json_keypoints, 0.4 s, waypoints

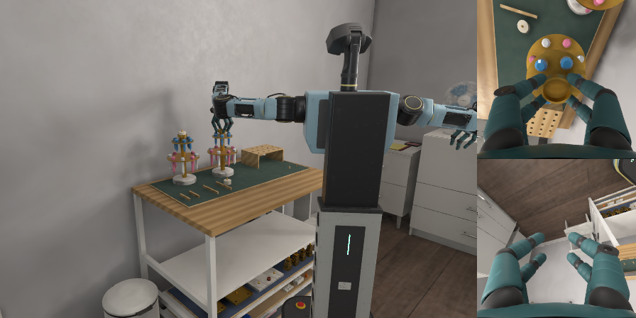R 401 -626 216, 37 18 -91, -45 90 0, 34, tips 18 -25 131, 19 25 131, -19 25 131, -19 -25 131. L 468 545 258, 0 1 -100, 50 87 1, 28, tips 20 22 130, 19 -22 130, -19 -22 130, -19 22 130. Base. Camera -1276 296 606, 96 9 -28, 9 -100 0
{"right": {"points": [356.5, -647.4, 324.8, 413.0, -649.8, 215.6, 389.0, -601.6, 215.4], "thumb": [18.5, -24.9, 130.7], "index": [18.6, 25.1, 131.4], "middle": [-18.6, 24.8, 131.0], "ring": [-18.6, -24.6, 130.8]}, "left": {"points": [468.0, 544.3, 377.7, 480.0, 566.1, 257.9, 456.2, 524.7, 257.5], "thumb": [19.7, 21.8, 129.8], "index": [18.6, -22.1, 129.7], "middle": [-18.6, -22.5, 129.8], "ring": [-18.6, 22.1, 130.1]}, "base": [0.0, 0.0, 0.000]}

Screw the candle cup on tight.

{"right": {"points": [356.2, -647.1, 324.9, 412.7, -649.3, 215.7, 388.9, -601.5, 215.5], "thumb": [18.5, -25.0, 130.7], "index": [18.6, 24.7, 131.2], "middle": [-18.6, 25.0, 130.8], "ring": [-18.6, -24.9, 130.6]}, "left": {"points": [467.8, 544.3, 379.7, 485.4, 575.8, 260.0, 450.7, 515.3, 259.3], "thumb": [18.7, 32.8, 130.8], "index": [18.6, -34.0, 130.8], "middle": [-18.6, -34.2, 130.9], "ring": [-18.6, 33.3, 131.1]}}
